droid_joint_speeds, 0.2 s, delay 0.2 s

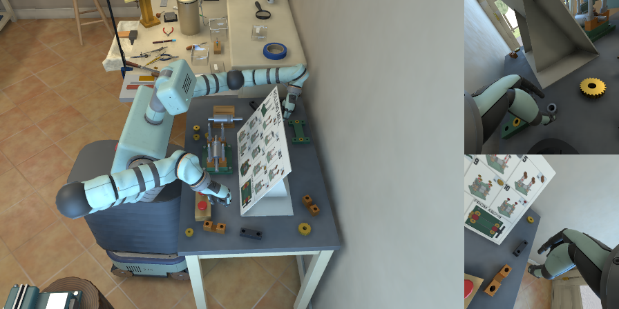R joints 75 147 -25 142 134 -66 71, 398 -309 181, 0 0 -100, 98 -18 0, 17, tips 13 19 104, 13 60 106, 5 37 62. L joints 88 52 -33 51 157 -136 -4, 630 256 37, -34 -3 -94, -9 100 0, 22, tips 13 -15 104, 13 -64 105, 6 -36 62. Torso joints 70. Base. Camera 466 -918 1113, -3 66 -75, 100 5 0

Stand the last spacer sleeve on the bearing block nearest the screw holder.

[0.00, 0.00, 0.00, 0.00, 0.00, 0.00, 0.00, 0.80, 0.000, 0.000, 0.000, 0.000, 0.000, 0.000, 0.000, 0.000, 0.000, -0.07, -0.03, 0.03, 0.00, -0.08, 0.05, -0.07, 0.73, 0.000, 0.000, 0.000, 0.000, 0.000, 0.000, 0.000, 0.000, 0.000, 0.000, 0.000, 0.000, 0.00]
